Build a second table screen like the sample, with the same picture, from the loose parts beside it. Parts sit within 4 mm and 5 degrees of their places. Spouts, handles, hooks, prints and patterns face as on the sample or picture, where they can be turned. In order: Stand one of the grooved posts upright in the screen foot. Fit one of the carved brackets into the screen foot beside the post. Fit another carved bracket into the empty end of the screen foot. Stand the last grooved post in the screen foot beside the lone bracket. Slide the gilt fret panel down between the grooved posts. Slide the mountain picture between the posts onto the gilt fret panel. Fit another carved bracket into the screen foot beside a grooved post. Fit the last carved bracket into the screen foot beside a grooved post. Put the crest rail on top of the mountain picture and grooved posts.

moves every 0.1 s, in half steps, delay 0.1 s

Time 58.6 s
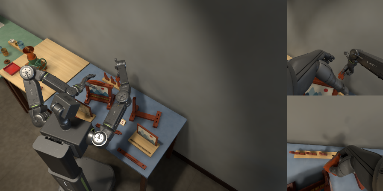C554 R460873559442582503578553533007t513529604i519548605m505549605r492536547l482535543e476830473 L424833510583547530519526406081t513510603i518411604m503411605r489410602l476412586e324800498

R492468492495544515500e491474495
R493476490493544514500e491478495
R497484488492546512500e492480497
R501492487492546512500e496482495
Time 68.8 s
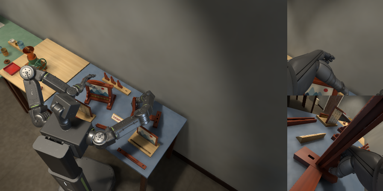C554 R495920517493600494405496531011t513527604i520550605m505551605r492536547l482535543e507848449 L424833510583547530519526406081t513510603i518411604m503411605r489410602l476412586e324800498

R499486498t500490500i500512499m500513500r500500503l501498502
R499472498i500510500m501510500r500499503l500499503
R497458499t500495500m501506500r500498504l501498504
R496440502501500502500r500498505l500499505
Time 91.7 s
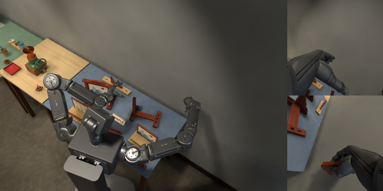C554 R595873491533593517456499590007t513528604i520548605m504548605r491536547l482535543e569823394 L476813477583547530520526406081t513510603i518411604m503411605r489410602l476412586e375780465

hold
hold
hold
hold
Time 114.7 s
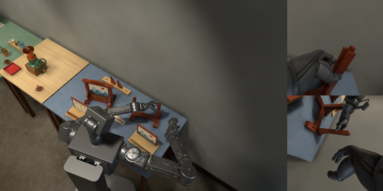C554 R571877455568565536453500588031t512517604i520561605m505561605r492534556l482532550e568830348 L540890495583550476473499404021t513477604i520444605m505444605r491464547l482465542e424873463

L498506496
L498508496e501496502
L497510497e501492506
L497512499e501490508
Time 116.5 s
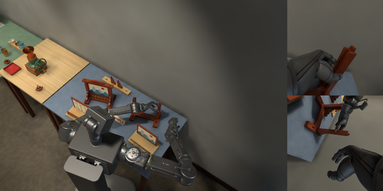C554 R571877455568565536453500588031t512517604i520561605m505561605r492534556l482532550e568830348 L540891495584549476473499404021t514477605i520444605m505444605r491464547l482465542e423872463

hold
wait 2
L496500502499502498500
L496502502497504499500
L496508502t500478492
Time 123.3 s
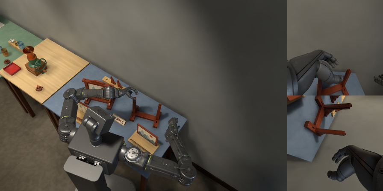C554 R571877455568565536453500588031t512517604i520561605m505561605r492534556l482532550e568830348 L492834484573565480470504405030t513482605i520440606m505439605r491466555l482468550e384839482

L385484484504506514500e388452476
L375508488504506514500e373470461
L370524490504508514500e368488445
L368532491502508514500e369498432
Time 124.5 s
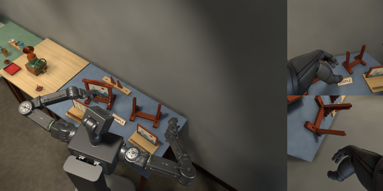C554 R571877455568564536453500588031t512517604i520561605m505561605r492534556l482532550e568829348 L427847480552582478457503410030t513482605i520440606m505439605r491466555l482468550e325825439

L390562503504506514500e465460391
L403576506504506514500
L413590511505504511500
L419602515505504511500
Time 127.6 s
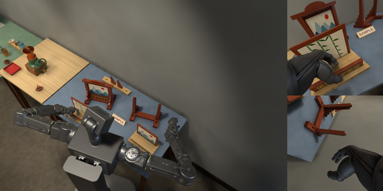C554 R571877455568564536453500588031t512517604i520561605m505561605r492534556l482532550e568830348 L379919491530594483449501414030t513482605i520440606m505439605r491466555l482468550e323829433

L505534496
L503526497
hold
hold
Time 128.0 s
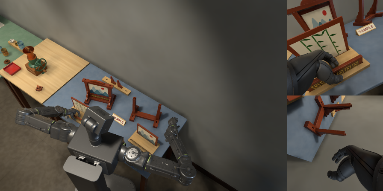C554 R571877455568564536453500588031t512517604i520561605m505561605r492534556l482532550e568830348 L379924490530594483449500414030t513482605i520440606m505439605r491466555l482468550e324831435

hold
L499500498
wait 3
Lt500493499i500506499m500505500
hold
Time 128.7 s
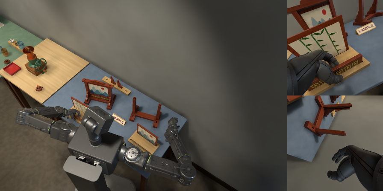C554 R571877455568564536453500588031t512517604i520561605m505561605r492534556l482532550e568830348 L379924490530594483449500414028t513481605i520441605m505440605r491466555l482468550e324831435

Li499506500m500505500
Lt500496500i499504500m500505500
Li500504500m500505500
Lt500497500i500505500m500505500
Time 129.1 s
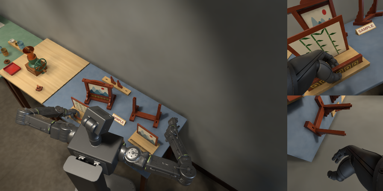C554 R571877455568564536453500588031t512517604i520561605m505561605r492534556l482532550e568830348 L379924490530594483449500414015t513475604i520448605m505447605r491466555l482468550e324831435

Lt500496500i500504500m500505500
Lt500496500i500504500m500505500
Lt500496500i500505500m500505500
Lt499500500i500502500m500501500
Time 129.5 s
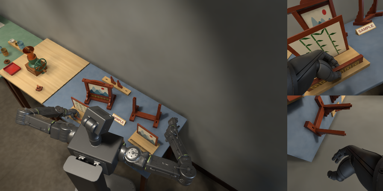C554 R571877455568564536453500588031t512517604i520561605m505561605r492534556l482532550e568830348 L379924490530594483449501414008t513472605i520452606m505451606r491466555l482468550e324831435

Lt501484494i498507497m500508496r500500499l501500499
Lt504468484i497514493m499515491r500500497l501500498
Lt507459473i496519489m498520487
Lt506461474l501500498
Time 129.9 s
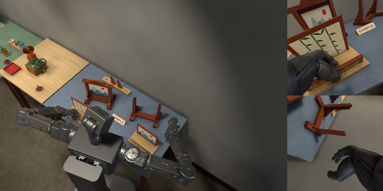C554 R571877455568564536453500588031t512517604i520561605m505561605r492534556l482532550e568830348 L379924490530594483449500414004t513469604i520453605m506452605r491466553l482468548e324831435

L499496498i495521489m498521487r500500498l501500498
L501490497t506462475r500500498
L501476497r500500498l500500498
L499460498
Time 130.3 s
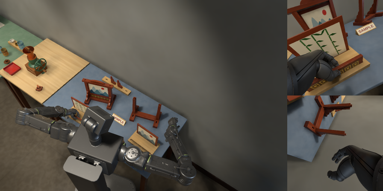C554 R571877455568564536453500588031t512517604i520561605m505561605r492534556l482532550e568830348 L379923490530594483449501414003t513469604i520453605m505452605r491466551l483467546e324831435

L497450499r500500498l500500498
L499450498
L499462498
L501478497r500499498l500499499
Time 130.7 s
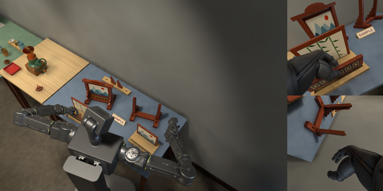C554 R570877455568564536453500588031t512517604i520561605m505561605r492534556l482532550e568830348 L379915490529594483449500414003t513469604i520453605m505452605r492466549l482467544e322827431

hold
hold
hold
L505486496498502496500
L510472493499504494500
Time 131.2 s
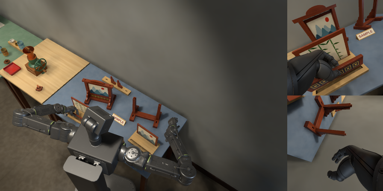C554 R570877455568564536453500588031t512517604i520561605m505561605r492534556l482532550e568830348 L379914490530594483449500414003t513469604i520453605m505452605r492466548l482466543e322827430

L520448491498506490500
L528424490497510488500
L538400488495512483500
L546384485494516481500
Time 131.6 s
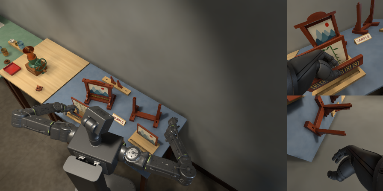C554 R570877455568564536453500588031t512517604i520561605m505561605r492534556l482532550e568830348 L383905489534592480445502416003t513469604i520453605m505452605r492466548l482466543e321824427

L549374483494518476500e493492468
L550372481494518476500
L551370483494518476500
L551372483492518477500
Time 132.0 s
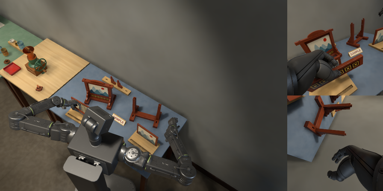C554 R571877455568564536453500588031t512517604i520561605m505561605r492534556l482532550e568830348 L391884486543586473438507422003t513469604i520453605m505452605r492466548l482466543e320822422

L556378483493518479500
L565386483492514482500
L579406486495510487500
L595426488496506495500
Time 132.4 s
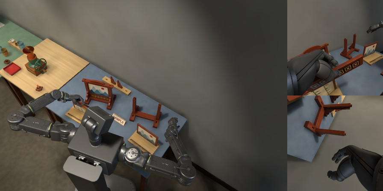C554 R571877455568564536453500588031t512517604i520561605m505561605r492534556l482532550e568830348 L401864483549580466432511428003t513469604i520453605m505452605r492466548l482466543e320823424

L613450491498502505500
L629468491498496512500
L638480493498494516500
L641484494499492518500e570534640
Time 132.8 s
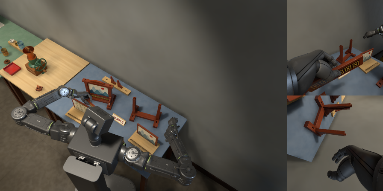C554 R571877455568564536453500588031t512517604i520561605m505561605r492534556l482532550e568830348 L421856482546581463431507428003t513469604i520453605m505452605r492466548l482466543e326827440

L642484496499490518500
L644484496501490517500
L643486494502490519500
L643486494502492519500
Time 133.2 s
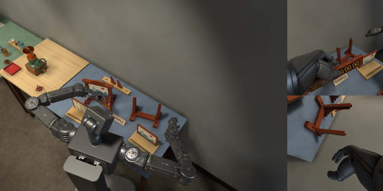C554 R571877455568564536453500588031t512517604i520561605m505561605r492534556l482532550e568830348 L444854481538585464434498425003t513469604i520453605m505452605r492466548l482466543e343831463

L644488496502492519500e655486610
L643488498501490517500
L639494506503486516500
L635500516504484514500e654456550
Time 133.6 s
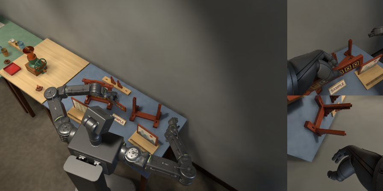C554 R571877455568565536453500588031t512517604i520561605m505561605r492534556l482532550e568830348 L468852481530589466438491422003t513469604i520453605m505452605r492466548l482466543e370829480

L628510530508478509500e642458533
L624516545511474506500e632468520
L619522556512470503500
L617524561513470501500
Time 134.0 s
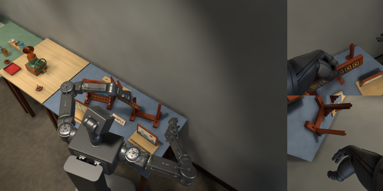C554 R571877455568565536453500588031t512517604i520561605m505561605r492534556l482532550e568830348 L491853486529592473449491415003t513469604i520453605m505452605r492466548l482466543e393823484

L613528563515470500500
L608530561515470500500
L592532552513474499500
L572532541511478500500
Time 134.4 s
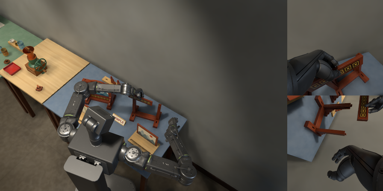C554 R571877455568565536453500588031t512517604i520561605m505561605r492534556l482532550e568830348 L509857495531593483462496408003t513469604i520453605m505452605r492466548l482466543e409823483

L545532529t507463476i495522488m498521486r500499499l500499499
L525530518506492499500e537510489
L508526509e517510495
L502520504502498499500e509506496
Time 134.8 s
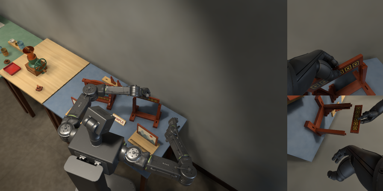C554 R571877455568565536453500588031t512517604i520561605m505561605r492534556l482532550e568830348 L519863501533594490471500404003t514469604i520453605m506453605r492465547l482466543e421826480

hold
hold
L496500500
hold
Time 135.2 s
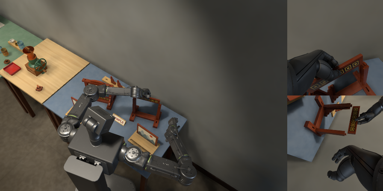C554 R571877455568565536453500588031t512517604i520561605m505561605r492534556l482532550e568830348 L520865502533594491472500404003t514469604i520453605m506453605r492465547l482465543e422826480

hold
hold
hold
L493498499
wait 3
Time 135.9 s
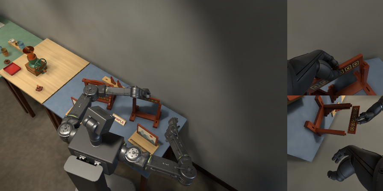C554 R571877455568565536453500588031t512517604i520561605m505561605r492534556l482532550e568830348 L519865502533594491472501404003t514469604i520453605m506453605r492465547l482465543e421826480

hold
L497502497500502500500
L498508494
L496512495500504500500
L496516495
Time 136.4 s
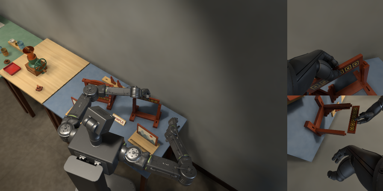C554 R571877455568565536453500588031t512517604i520561605m505561605r492534556l482532550e568830348 L519866501533594491471500404003t514469604i520453605m506453605r492465547l482465543e421827480

L497516497
L497516499
L497518499
L497518499
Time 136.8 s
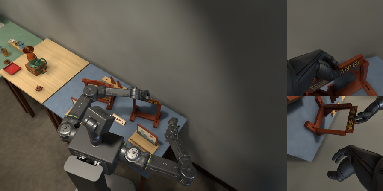C554 R571877455568565536453500588031t512517604i520561605m505561605r492534556l482532550e568830348 L519869501533594490470500405003t514469604i520453605m506453605r492465547l482465543e421829480

L497514497
hold
hold
hold
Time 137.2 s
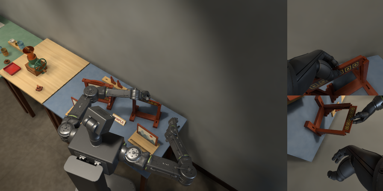C554 R571877455568565536453500588031t512517604i520561605m505561605r492534556l482532550e568830348 L519872501532594490470500405003t514469604i520453605m506453605r492465547l482465543e421830480

L497498499499500498500
L497494499
L497492499
L496488500501500497500
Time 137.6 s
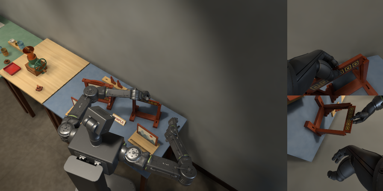C554 R571877455568565536453500588031t512517604i520561605m505561605r492534556l482532550e568830348 L519871501533594490470500405003t514469604i520453605m506453605r492465547l482465543e421830480

hold
L495490498
hold
hold
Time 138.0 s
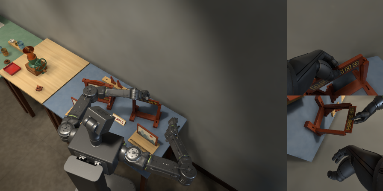C554 R571877455568565536453500588031t512517604i520561605m505561605r492534556l482532550e568830348 L519870501534594490470501405003t514469604i520453605m506453605r492465547l482465543e420830480

L497498499
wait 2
L499496498501500502500
L499494498501500506500
L501492497501500508500
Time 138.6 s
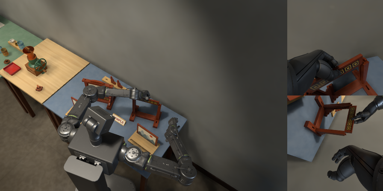C554 R571877455568565536453500588031t512517604i520561605m505561605r492534556l482532550e568830348 L519870501533594490470501405003t514469604i520453605m506453605r492465547l482465543e421829480

L500494496503500507500
hold
L497496499t505463476r500499500l500499500
hold
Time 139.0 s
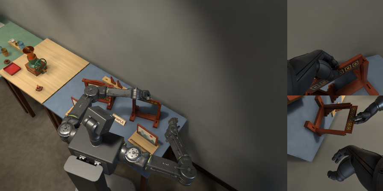C554 R571877455568565536453500588031t512517604i520561605m505561605r492534556l482532550e568830348 L519869501530595491470501405003t514469604i520453605m506453605r492465547l482465543e422828479

hold
hold
L497498499500502500500
L497500499500504500500
L496500502499504498500
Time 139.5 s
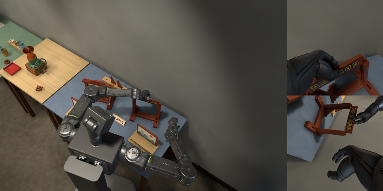C554 R571877455568565536453500588031t512517604i520561605m505561605r492534556l482532550e568830348 L519869501529595491469501405003t514469604i520453605m506453605r492464547l481465542e422828480

L496502500498502494500
L494504501497500493500
L493506499499500492500
L495508498
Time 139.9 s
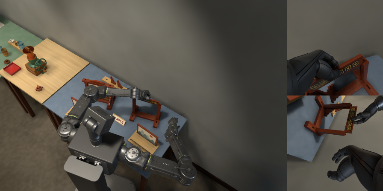C554 R571877455568565536453500588031t512517604i520561605m505561605r492534556l482532550e568830348 L519870502532594490468500405003t514469604i520453605m506453605r492464547l481465543e420830480

L497508497
L497506499499500498500
hold
hold
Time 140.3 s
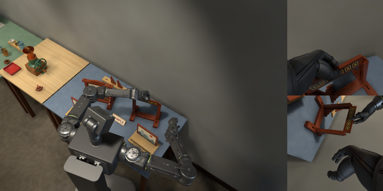C554 R571877455568565536453500588031t512517604i520561605m505561605r492534556l482532550e568830348 L519871501534594490468501405003t514469604i520453605m506453605r492464547l481465543e420831480

hold
L497508499
L497522499
L497542497e501520497
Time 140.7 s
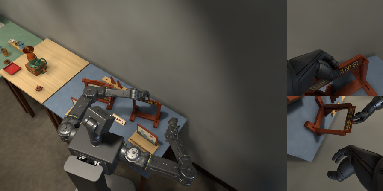C554 R571877455568565536453500588031t512517604i520561605m505561605r492534556l482532550e568830348 L519872502534594489468501405003t514469604i520453605m506453605r492464547l481465543e420832480

L497560497499500498500e503530497
L497572497e500534496
L497580497500500496500e504544494
L497582497e503546492
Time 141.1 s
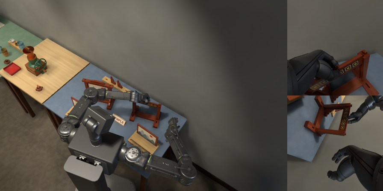C554 R571877455568565536453500588031t512517604i520561605m505561605r492534556l482532550e568830348 L519883501534593489468501405003t514469604i520453605m506453605r492464547l481465543e420837480

L498582496e506548489
L498584496499500498500e510546487
L498582496
L497584497499500498500
